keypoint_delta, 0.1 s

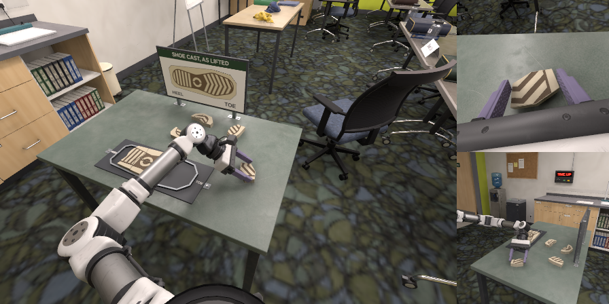R 68 549 483, 79 61 -7, -9 0 -100, 73. Base. Head -9 44. Camera 579, 0 69 72, 100 0 0

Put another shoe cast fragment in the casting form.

R500493500499500485501500515 B500500500
